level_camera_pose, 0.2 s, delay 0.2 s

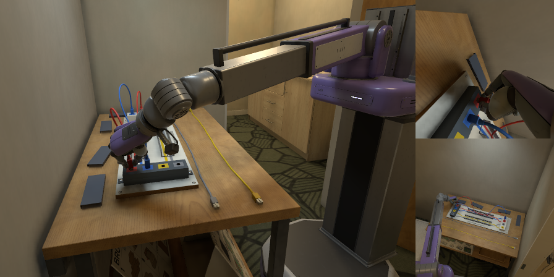R -191 299 629, -7 82 57, -97 7 -22, 0, tips 12 42 121, 16 62 122, 7 33 70, -8 29 63, -17 31 56. Base. Camera 349, 0 35 94, 100 0 0
R452575407493582557403507478000t500500500i500500500m500500500r500500500l500500500 B500500500

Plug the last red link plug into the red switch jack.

R453578407494582557403508478000t509535478i507461482r500500499l500500501
